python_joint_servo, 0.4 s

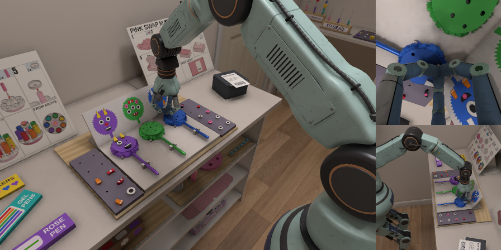R joints 18 46 77 3 50 -14, 553 -188 61, -1 0 -100, 99 -11 -1, 0, tips 0 -7 133, 7 3 133, -5 3 132. Torso joints 272. Base. Camera 60 393 606, 44 -65 -62, -80 -59 4
arm.servo_j([0.315, 0.806, 1.335, 0.055, 0.879, -0.237])
arm.gripper.move(0.000)
arm.move_thumb(0.000, -0.007, 0.133)
arm.move_index(0.007, 0.003, 0.133)
arm.move_middle(-0.005, 0.003, 0.132)
torso.move(0.272)
base.move(0.000, 0.000, 0.000)

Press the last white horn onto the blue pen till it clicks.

arm.servo_j([0.315, 0.808, 1.340, 0.055, 0.873, -0.237])
arm.gripper.move(0.020)
arm.move_thumb(0.000, 0.012, 0.116)
arm.move_index(-0.018, -0.010, 0.107)
arm.move_middle(0.018, -0.010, 0.107)
